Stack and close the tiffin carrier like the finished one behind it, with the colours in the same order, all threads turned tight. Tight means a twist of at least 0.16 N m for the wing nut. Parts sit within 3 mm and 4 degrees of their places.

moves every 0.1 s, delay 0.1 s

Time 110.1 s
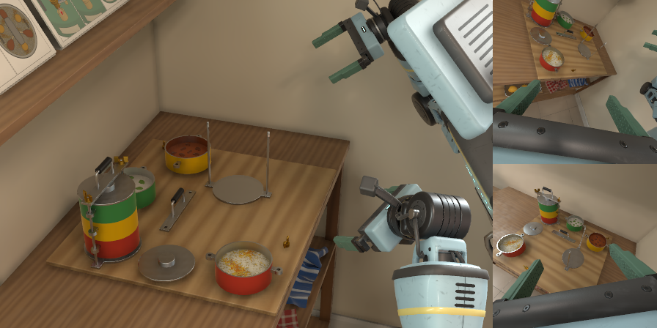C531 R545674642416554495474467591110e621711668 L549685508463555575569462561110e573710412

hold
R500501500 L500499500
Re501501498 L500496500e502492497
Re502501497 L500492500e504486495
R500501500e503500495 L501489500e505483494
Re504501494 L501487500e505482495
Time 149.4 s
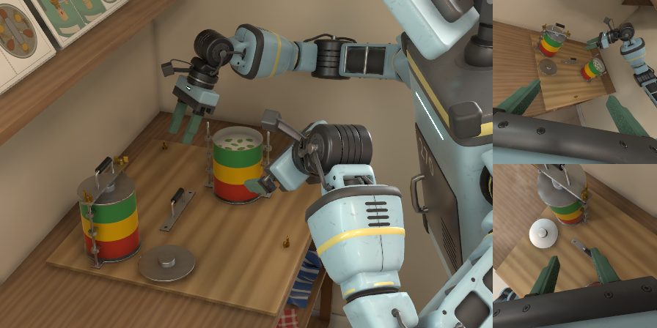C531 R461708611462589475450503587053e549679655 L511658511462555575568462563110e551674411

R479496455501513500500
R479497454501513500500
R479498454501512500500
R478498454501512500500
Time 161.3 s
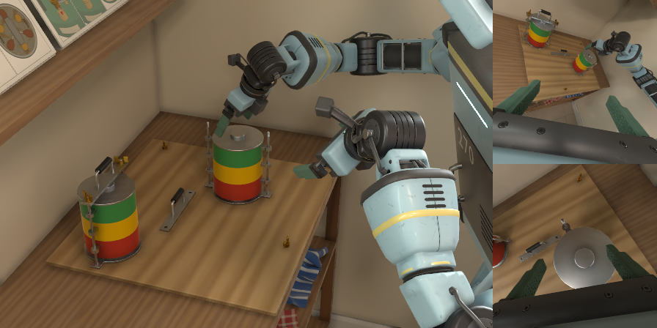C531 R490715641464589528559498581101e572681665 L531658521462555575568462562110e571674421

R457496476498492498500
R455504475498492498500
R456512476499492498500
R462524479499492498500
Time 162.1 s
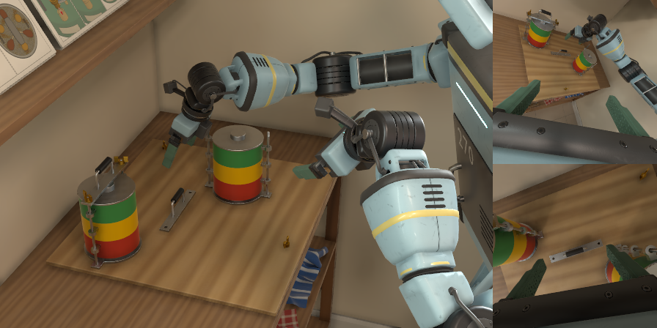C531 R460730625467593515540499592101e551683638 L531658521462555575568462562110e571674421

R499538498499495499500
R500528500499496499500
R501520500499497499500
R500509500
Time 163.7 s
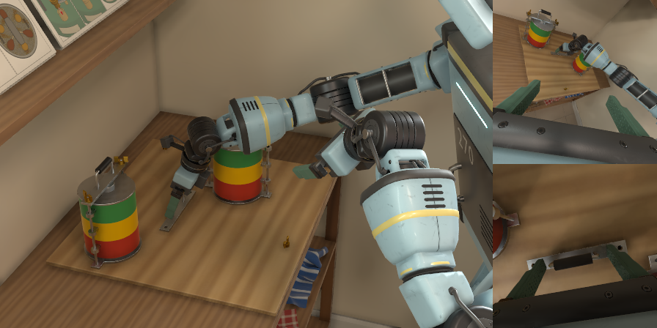C531 R459761624467594511532500595101e551691628 L531658521462555575568462562110e571674421

hold
hold
R500500500500500500460
R500500500500500500460
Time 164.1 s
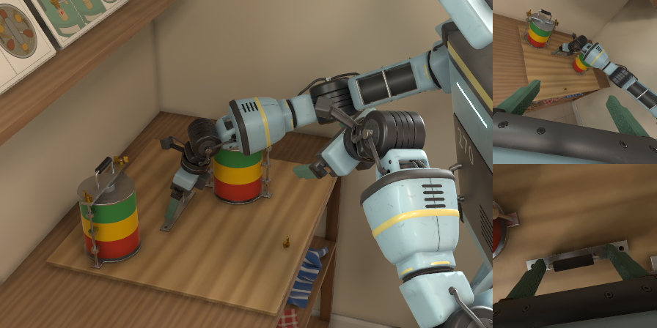C531 R459761624467594511532500595100e551691629 L531658521462555575568462562110e571674421

R500500500500500500460
R500500500500500500460
R500500500500500500460
R500500500500500500490
R500499500500500500490
R500491500500499500490
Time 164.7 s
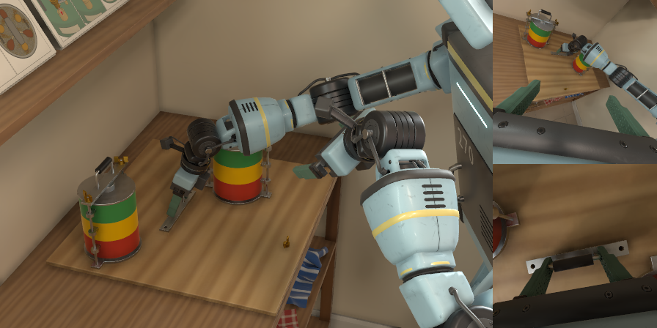C531 R459761624467594511532500595073e551691629 L531658521462555575568462562110e571674421

R499483499500498500500
R497477497500494500500
R496474493500489500500
R495470493500485500500
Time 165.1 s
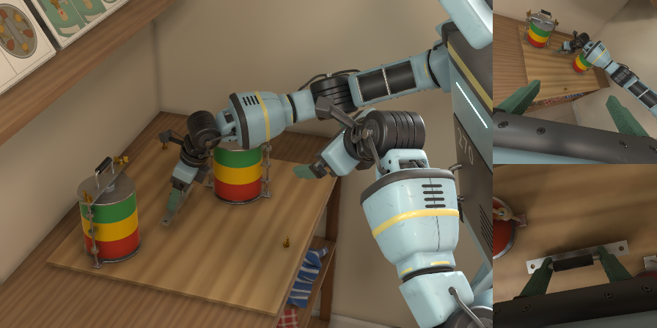C531 R459754623466594509525500597073e552688633 L531658521462554575568462562110e571674421

R496466494499483499500
R499465497499483499500
R501464501500483500500
R505466505500482500500
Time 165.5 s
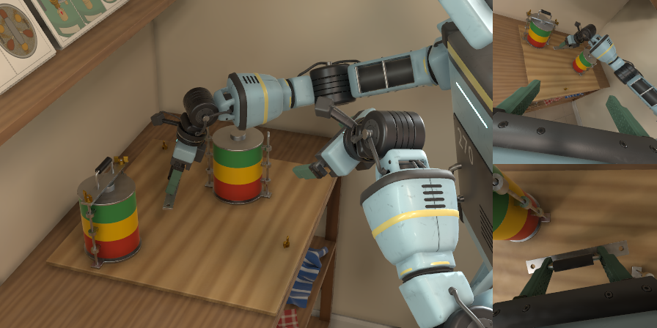C531 R458739621466594500500500600073e552683639 L531658521462554575568462562110e571674421

R508467509500482500500
R512470513500483500500
R514471516500483500500
R516474519500482499500
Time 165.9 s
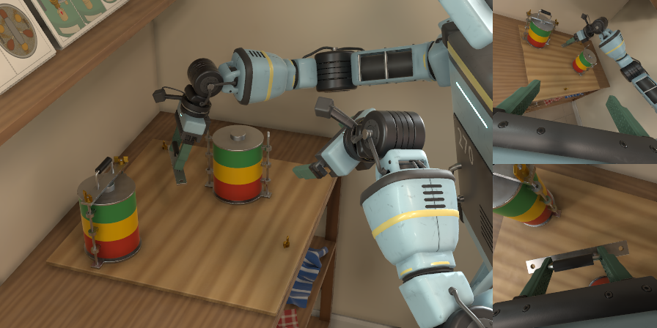C531 R462725625466594491474500596073e555678648 L531658521462554575568462562110e571674421

R517476521499482499500
R518478522499483500500
R518479522500483500500
R519480522500482500500
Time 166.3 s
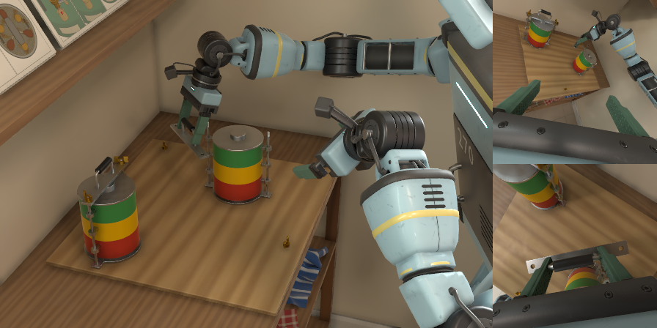C531 R469714635470594482449500586073e561674658 L531658521462554575568462562110e571674421

R519480522500482500500
R520480522500483499500
R521481522500483499500
R524486520500482500500
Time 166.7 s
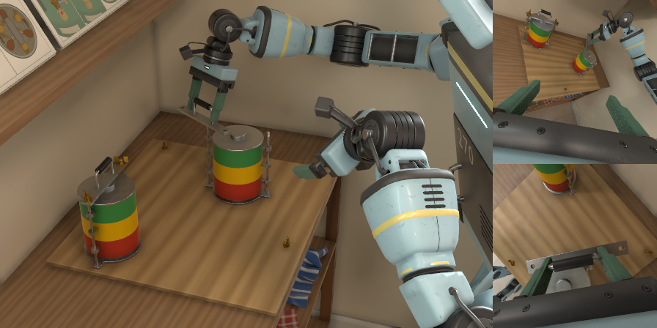C531 R478705644476594475428500569073e566669664 L531658521462554575568462562110e571674421

R528493517500482500500
R531501512500483500500
R531508507500484500500
R526512503500486499500
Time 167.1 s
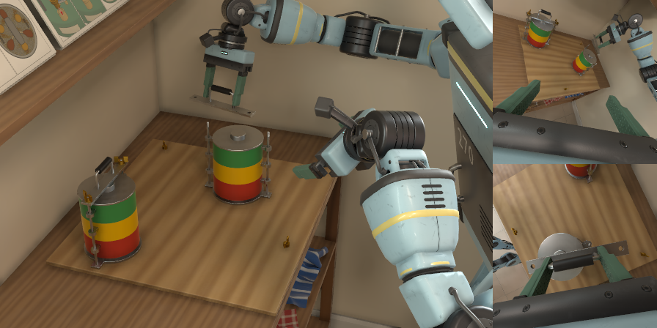C531 R490704651483594470412500548073e576669672 L531658521462554575568462562110e571674421

R519513500500488499500
R513511498500491500500
R509508498500494500500
R505503499
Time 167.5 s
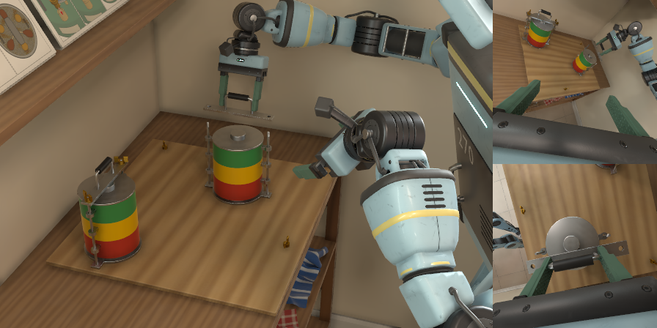C531 R498709651489594468406500533073e580670674 L531658521462555575568462562110e571674421

hold
hold
hold
R497502494
R495505488500500501500
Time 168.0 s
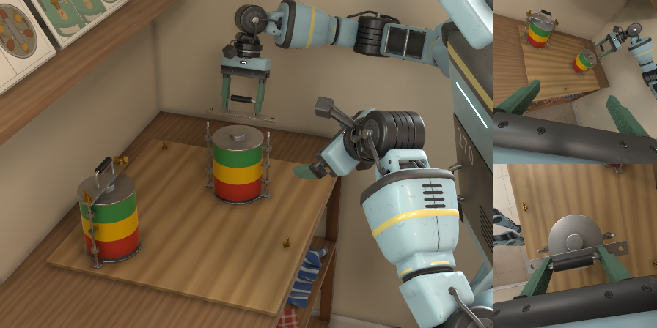C531 R499709651490594467405500532073e580670674 L531658521462555575568462562110e571674421

R494507486
R495507489
R497507494
R499508499
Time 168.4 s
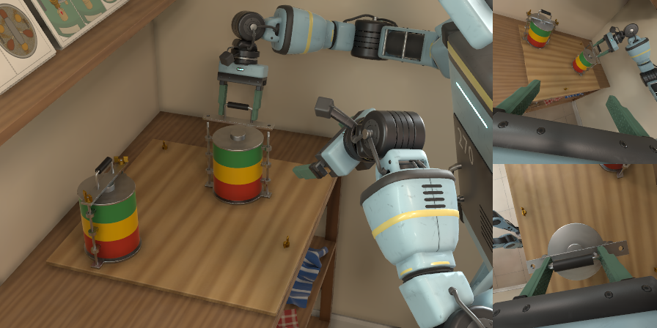C531 R496712645489594467405500531073e578672673 L531658521462555575568462562110e571674421

R500509500
R501509500
R500509500
R500508500
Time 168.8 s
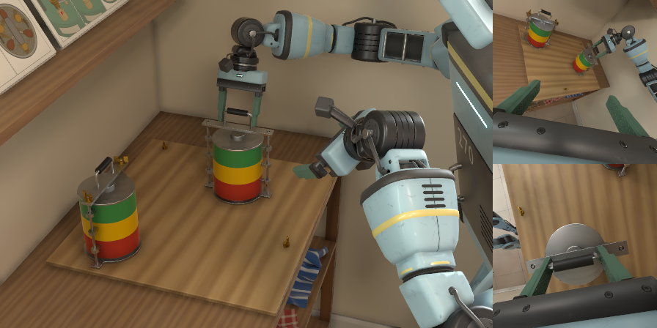C531 R497716645489594467405500532073e579673672 L531658521462555575568462562110e571674421

R500505500
hold
R500501500
hold
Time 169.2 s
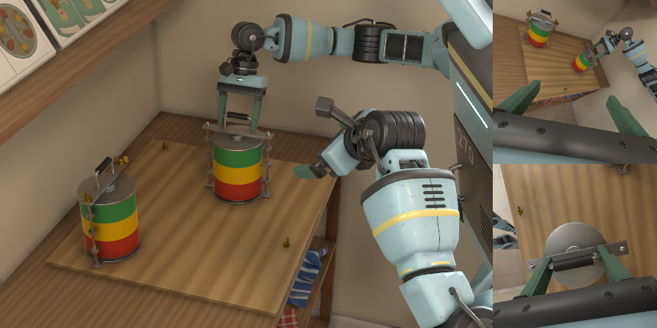C531 R497718645489594467405500532073e579674672 L531658521462554575568462562110e571674421

R500501500500500500517
hold
hold
hold
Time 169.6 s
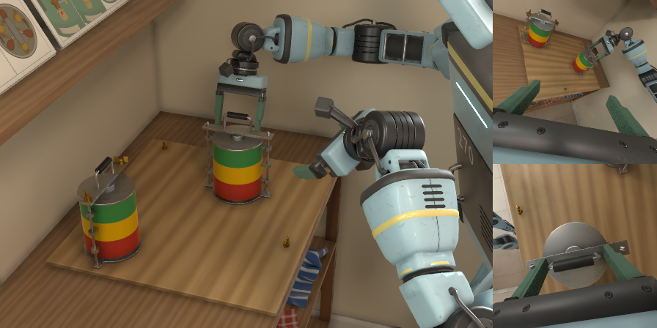C531 R497718645489594467405500532090e579674672 L531658521462555575568462562110e571674421

hold
R500500500
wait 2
R501491502
R502482505
R502477507
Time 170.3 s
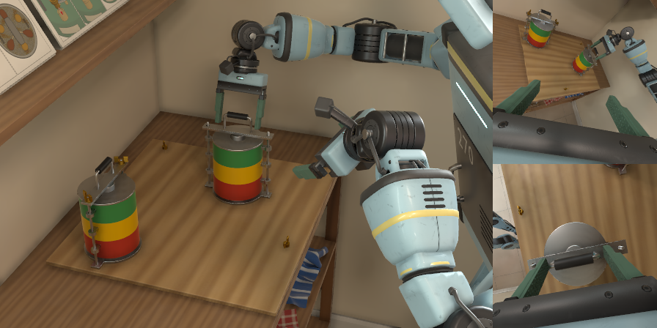C531 R497714646489594467405500532090e579672673 L531658521462555575568462562110e571674421

R502480510
R502492515
R502505520
R502518525
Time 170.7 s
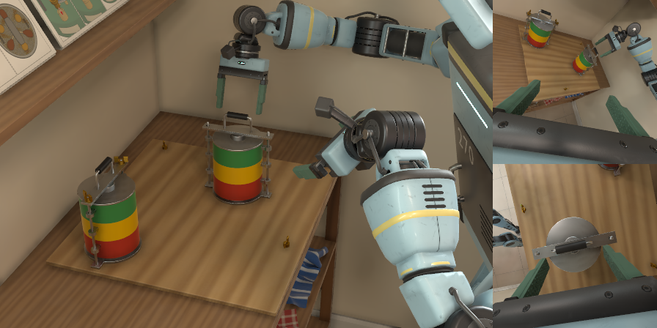C531 R498711652489594467405500532090e580670674 L531658521462554575568462562110e571674421

R502526531
R504533535502503500500
R507538537503507499500
R509541536504511498500
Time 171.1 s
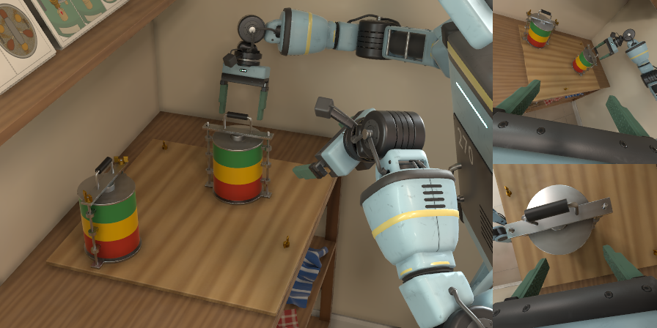C531 R499724667488594470407500536090e583673675 L531658521462555575568462562110e571674421

R510543533505515498500
R512544530505516498500
R513543527505515498500
R512538523504513498500
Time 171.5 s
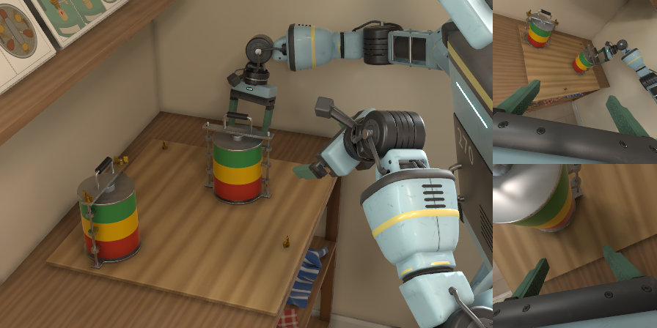C531 R504743681485597479417499556090e587677676 L531658521462555575568462562110e571674421

R510532518503511498500
R508524513502508498500
R506516509502505498500
R503508504501503499500
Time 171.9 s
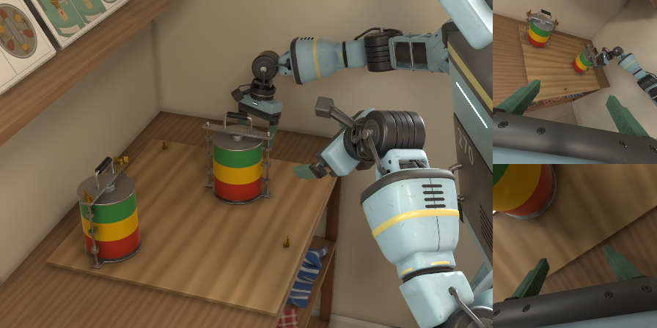C531 R508754687486598485425500566090e587680675 L531658521462555575568462562110e571674421

hold
hold
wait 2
B501497504
B501492510
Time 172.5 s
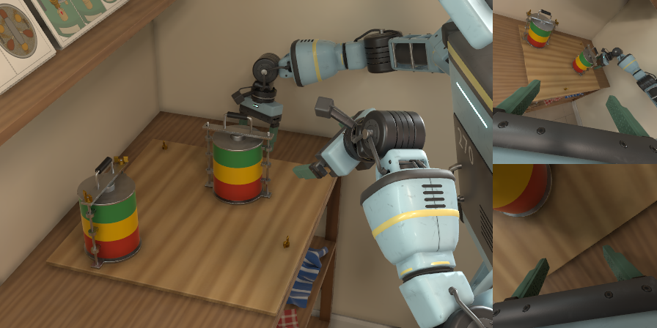C531 R508755687486598485426500567090e587680675 L531658521462554575568462562110e571674421

B502486517
B503481523
B503477529
B504473535
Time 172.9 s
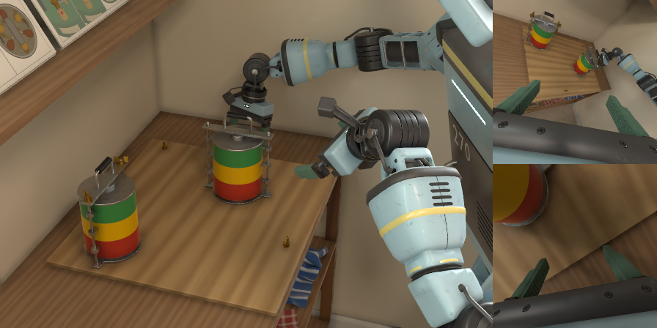C531 R499755686487598484422500563090e576680680 L531658522458554573565462566110e578674425

B505469539
B505466542
B505465544
B506465545
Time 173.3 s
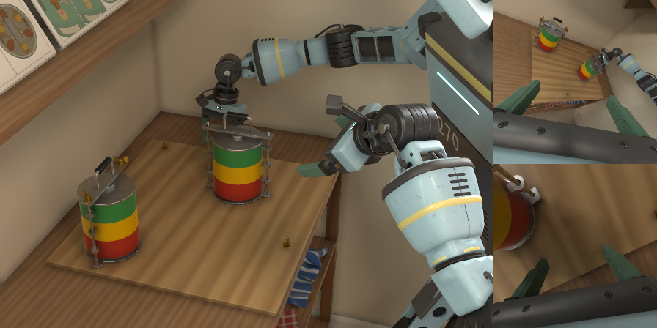C531 R479755683489598483415500553090e556680686 L531658524449554567556462573110e590674433

B506465544
B506466543
B505468540
B504471536
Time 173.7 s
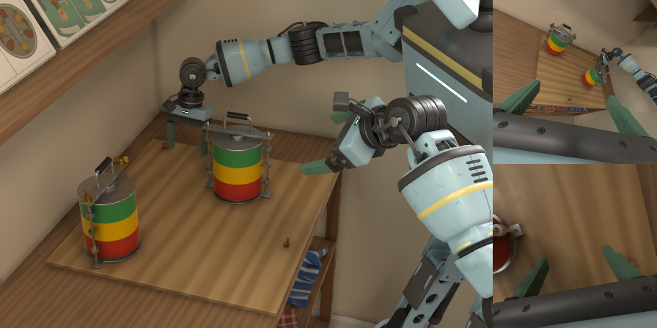C531 R457755677491598481409500541090e534680690 L531658526441554559546462580110e601674444

B504475532
B503480527
B502484520
B501489513
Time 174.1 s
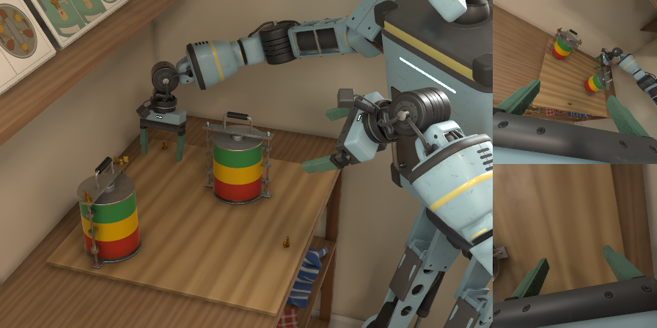C531 R444755670493598480405500532090e520680690 L530658527436555554538462584110e607674451

B501495506
hold
R500499499
hold
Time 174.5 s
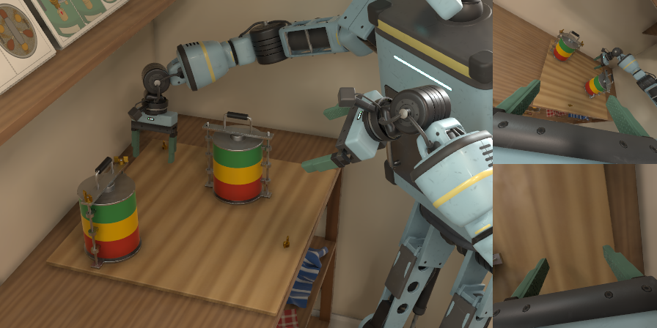C531 R441755669493598480405500530090e518680690 L530658527435555553537462585110e608674452

hold
hold
hold
hold
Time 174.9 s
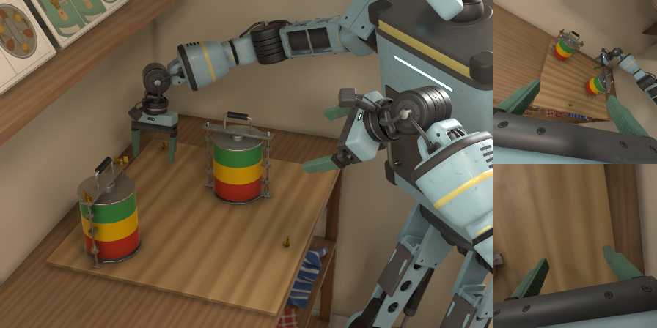C531 R441755669493598480405500531090e518680690 L530658527435555553537462585110e608674452

R502500504501503500460
R504501509501507500460
R505502513502510499466
R505501516502513498500
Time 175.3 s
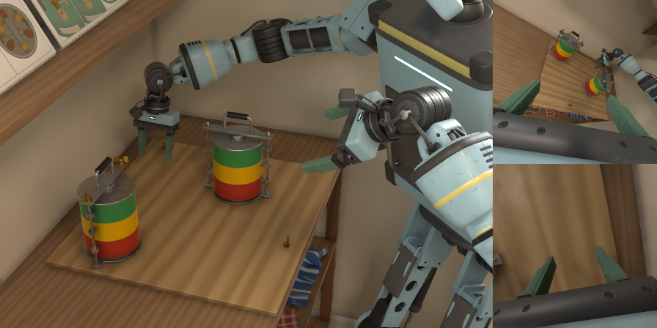C531 R442755673492598483408500539052e520679693 L530658527435555553537462585110e608674452

R505500520503515498500
R504499523503517498500
R502497525503518498500
R500495525503518498500
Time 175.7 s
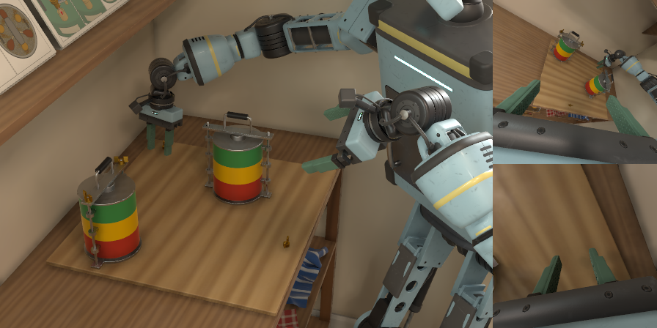C531 R444755682492599489421500561047e521677696 L530658527435554553537462585110e608674452

R499494524503518497500
R499494523503518497500
R501496523503517497500
R503497523503517497500
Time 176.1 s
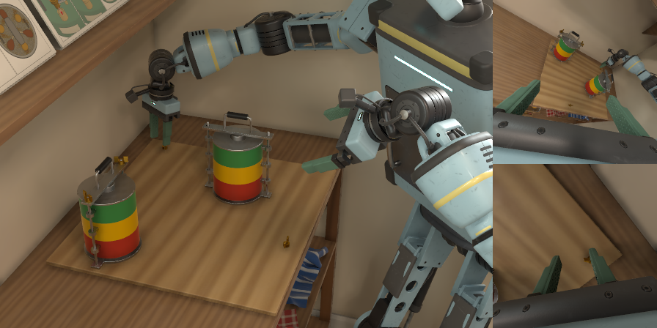C531 R444752693494600496440500580047e521676696 L530658527435555553537462585110e608674452

R507501521502518497500
R512505518502517497500
R514507513501515497500
R513507508501512497500
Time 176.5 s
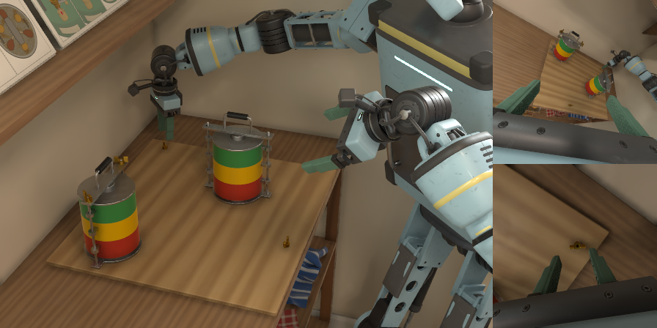C531 R448754701498600499462500593047e522675697 L530658527435555553537462585110e608674452

R513507506501508498500
R512507504500504499500
R507505502
R502502500
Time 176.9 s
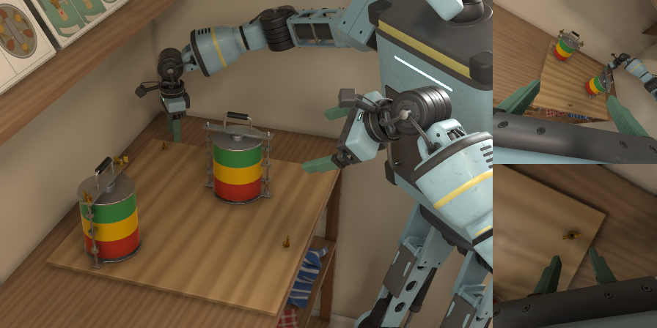C531 R453757702500600500470500595047e525674700 L530658527435554553537462585110e608674452

hold
hold
R494503498
R487507497
R483510495
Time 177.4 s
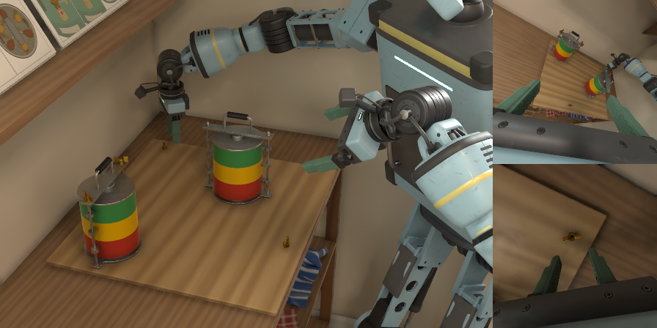C531 R450758702500600500469500595047e522677697 L530658527435555553537462585110e608674452

R484512495
R490514497
R496514499501500500500
R499512500
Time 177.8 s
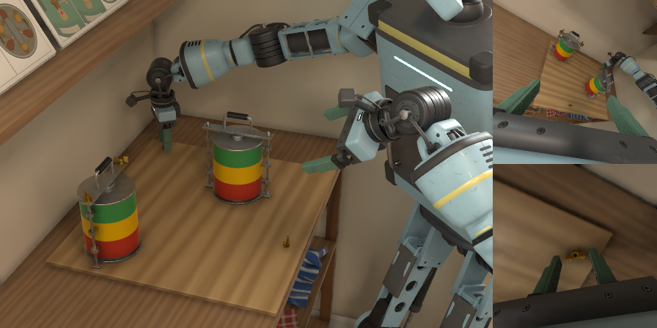C531 R445764700500600500469500595047e516682687 L530658527435555553537462585110e608674452

R500509500
R500506500
hold
hold
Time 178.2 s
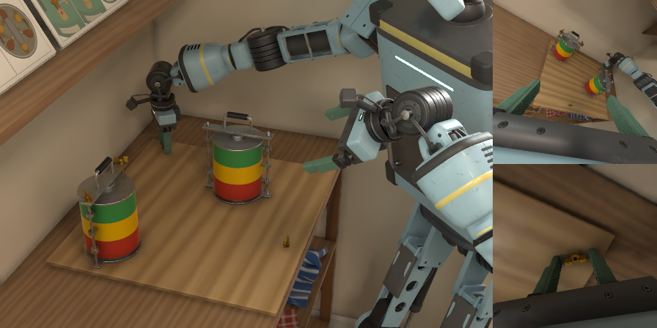C531 R445765700500600500469500595047e516683686 L530658527435554553537462585110e608674452

hold
R500504500500500500460
R500503500500500500460
R500502500500500500460
R500502500500500500468
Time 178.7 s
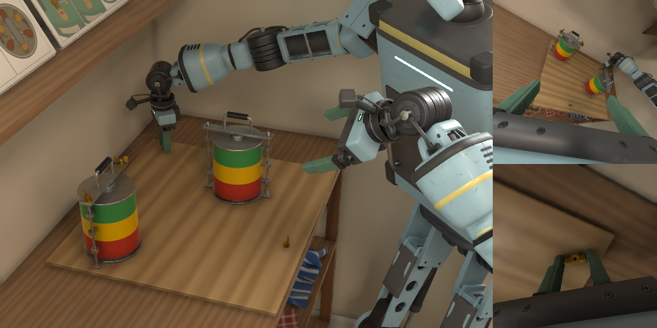C531 R445765701500600500470500595032e516683686 L530659527435555553537462585110e608674452

hold
R500501500
R500493499
R500485498500499500500
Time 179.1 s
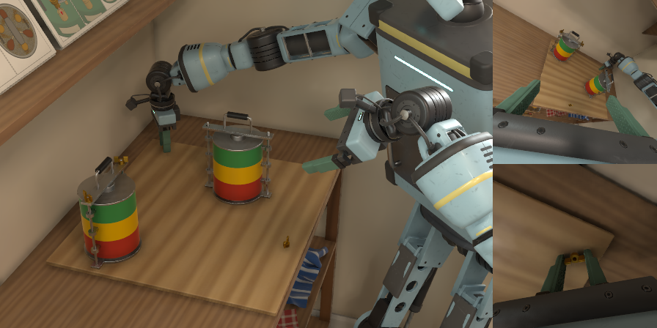C531 R445764700500600500470500595032e516682687 L530658527435555553537462585110e608674452

R500482493500493500500
R501485486500486500500
R500487477500477500500
R500488469500469500500
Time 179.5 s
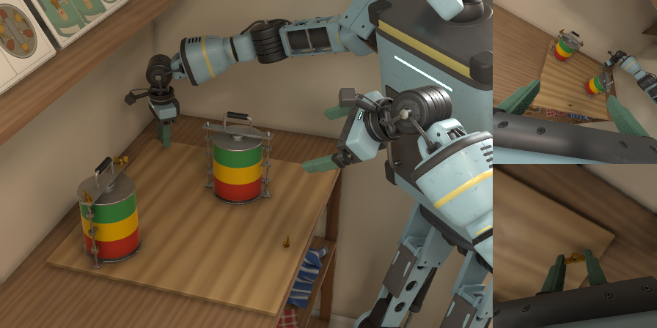C531 R445757696500600500455500590032e519678692 L530658527435554553537462585110e608674452

R500487464500463500500
R500486463500462500500
R500487467500466500500
R500490473500472500500
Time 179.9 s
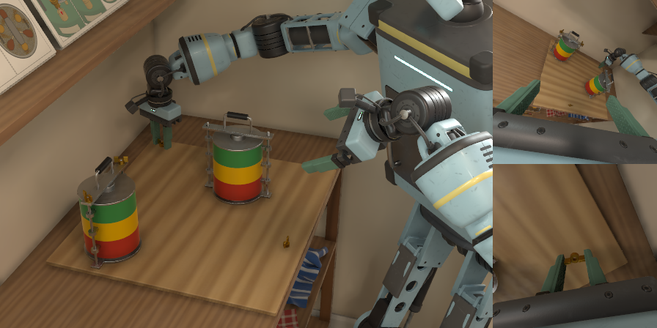C531 R446752680500600500415499553032e519676693 L530658527435554553537462585110e608674452

R500493480500479500500
R500495486500486499500
R500497493500493499500
R500500498500498500500
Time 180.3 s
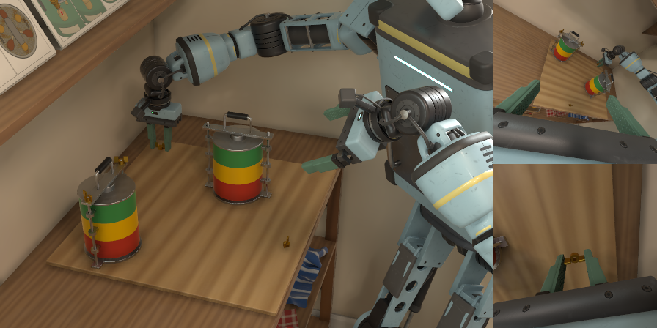C531 R446749673500600500404500527032e518676692 L530658527435555553537462585110e608674452

R500501500
hold
hold
B500503496
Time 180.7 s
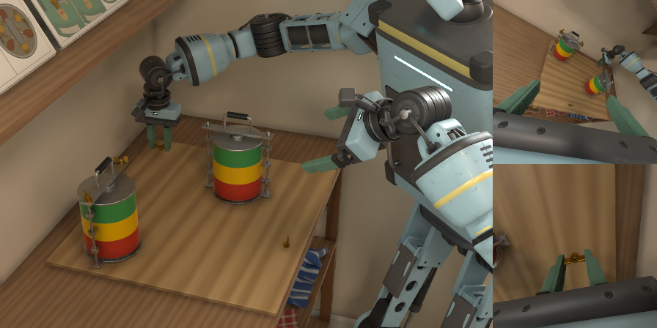C531 R446749672500600500404500527032e518676692 L530658527435555553537462585110e608674452

B499508490
B498514484
B498519478
B498523472
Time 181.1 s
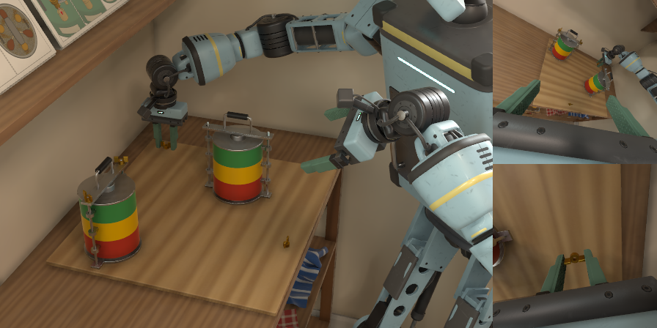C531 R453749675500600500405500531032e526676692 L531658526437555556541462583110e604674448

B498527466
B497531462
B497534459
B497535458
